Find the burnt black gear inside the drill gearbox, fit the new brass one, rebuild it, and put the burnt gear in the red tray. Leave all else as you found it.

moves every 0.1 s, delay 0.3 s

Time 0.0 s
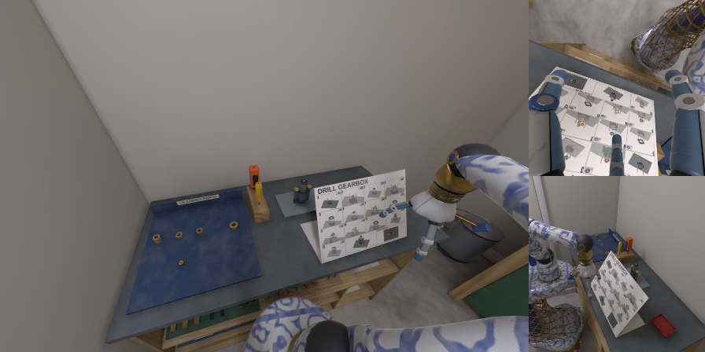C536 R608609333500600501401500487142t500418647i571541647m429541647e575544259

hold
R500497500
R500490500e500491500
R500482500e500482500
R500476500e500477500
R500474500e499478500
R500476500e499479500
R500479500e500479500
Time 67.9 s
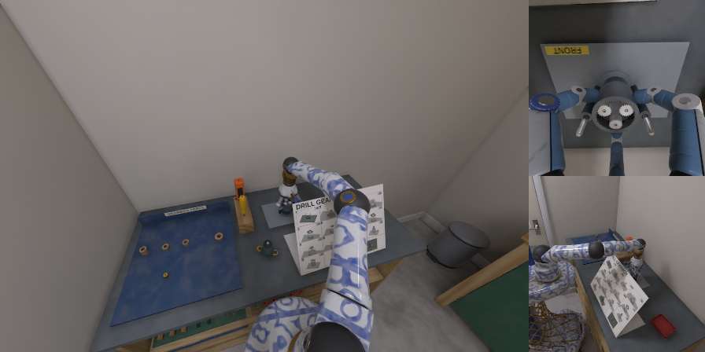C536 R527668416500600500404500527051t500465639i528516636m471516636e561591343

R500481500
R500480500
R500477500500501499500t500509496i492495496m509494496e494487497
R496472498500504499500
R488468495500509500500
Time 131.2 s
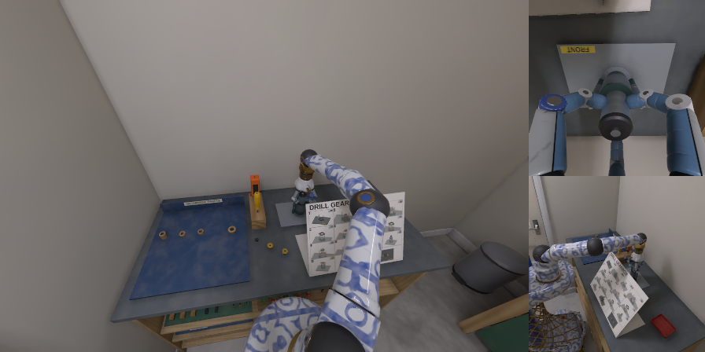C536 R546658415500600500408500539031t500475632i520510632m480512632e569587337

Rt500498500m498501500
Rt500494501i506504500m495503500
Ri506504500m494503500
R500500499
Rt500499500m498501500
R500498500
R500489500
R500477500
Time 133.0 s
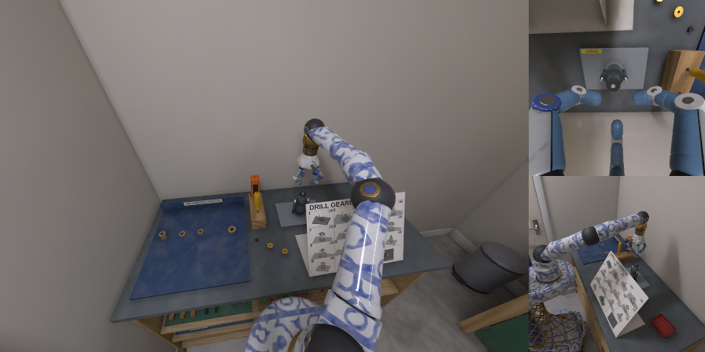C536 R544622410500600501408500539046t500469632i527515632m473516633e564571332

R477496446t500507497i493496496m507496496
R477496446t500501499i498499499m502499499
R477496446t500504499i493496497m507496497
R477500447t500498502i503502502m497502502
R481516455t500498502
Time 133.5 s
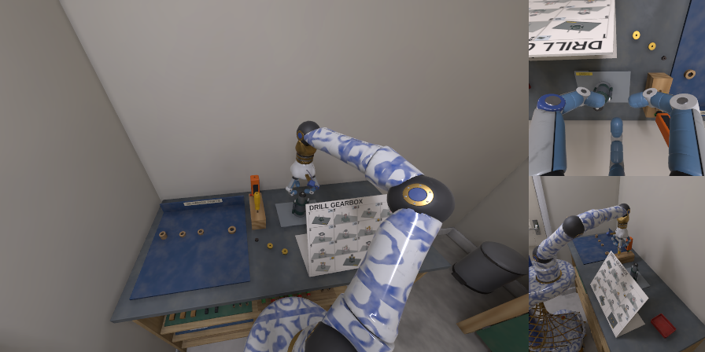C536 R532617384501600501408500539034t500475631i522512631m478512631e571555312

R486534466
R492548481
R497554493
R499557499
R500557500
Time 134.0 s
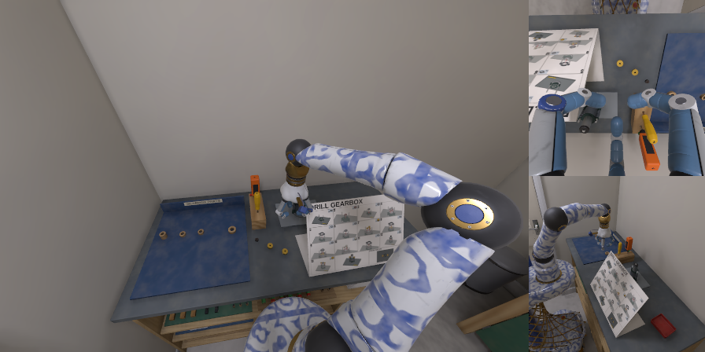C536 R522622360501600501408500539034t500474633i522512632m478512632e571547297

R500558500
R500557500
R500556500
R500552500
R500541500
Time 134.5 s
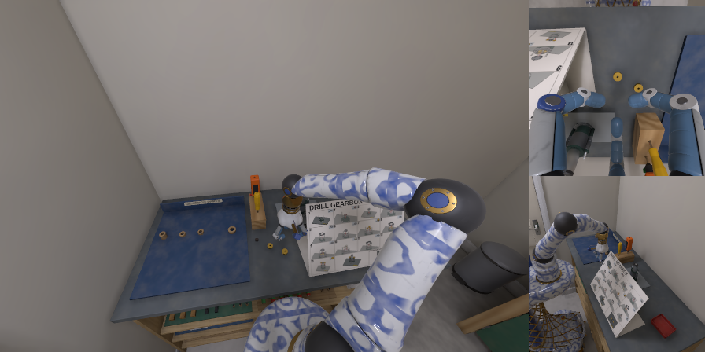C536 R521652358500600499408501539036t500474633i522513632m478513632e572553307

R500528500
R500514499
hold
hold
R500500500
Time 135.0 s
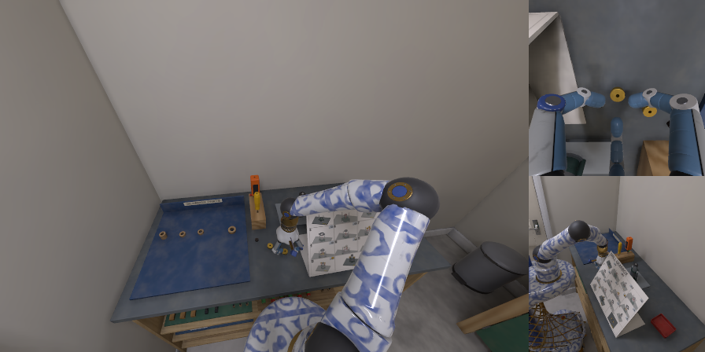C536 R521675358500600499408500539036t500474633i522513632m478513632e571562319

R500501500
R499506500
R498511501500499500500
R498513501
R499513500
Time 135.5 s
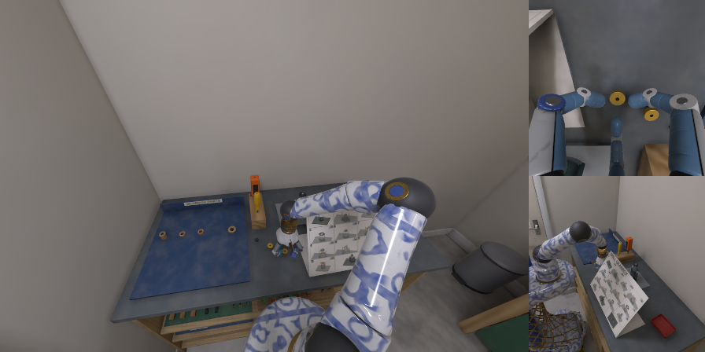C536 R521677358500600500408500539036t500474633i522513632m478513632e571563320

R500510499
R500508500
hold
hold
hold
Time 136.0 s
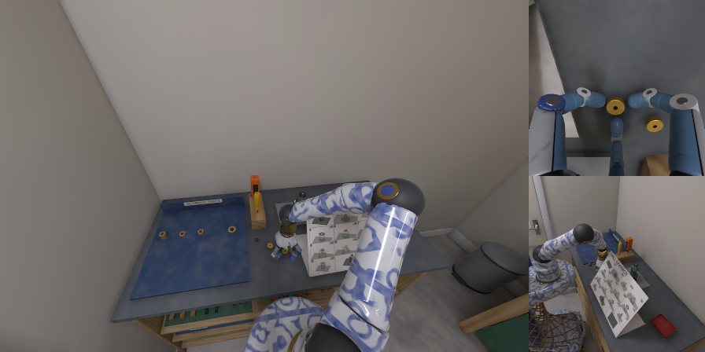C536 R520683358500600500407500538036t500474633i522513632m478513632e571566324

Rt500507500i496498501m504498501
Ri492495501m508495501
Ri496498500m504498500
Rt500503500i495497500m505497500
Rt500498499i499499499m501499499
Rt500500499i496498498m504498498
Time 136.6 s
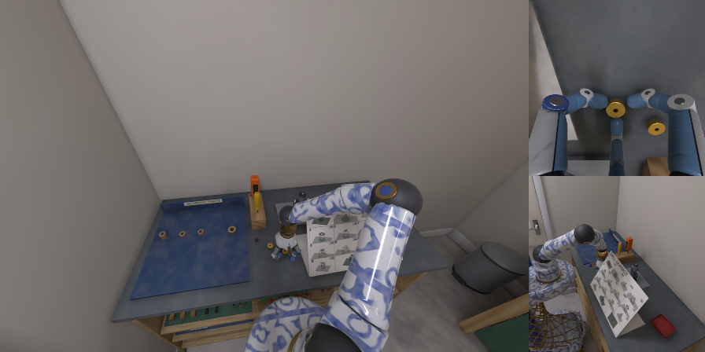C536 R520684358500600500408500538028t500479633i519511633m481511633e570567324

Rt500502498i494497496m507496496
Rt500504497i492496495m508496495
hold
hold
R500494500m506497496
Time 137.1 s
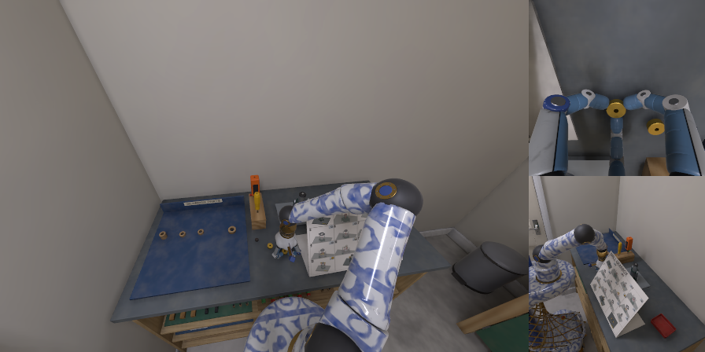C536 R520684358500600500408500538022t500480632i516509632m484509633e570567324

R500484501
R498475510500499500500
R495468523500496500500
R492467536500494500500
R490469544500493500500
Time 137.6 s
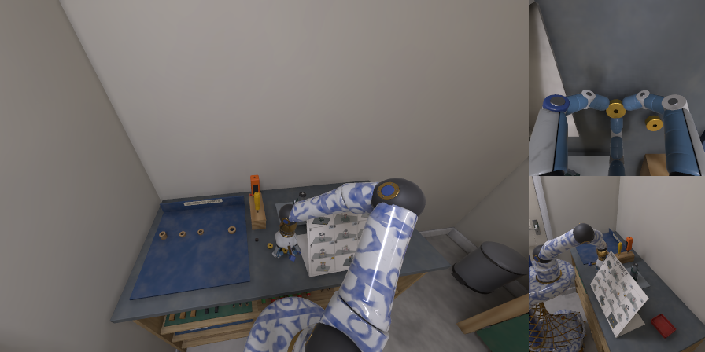C536 R520681358500600500407500538021t500480631i516508632m485508632e571565323

R488472547500492500500
R488473549500491500500
R491473549500491500500
R497472548501491500500
R506471546501491500500
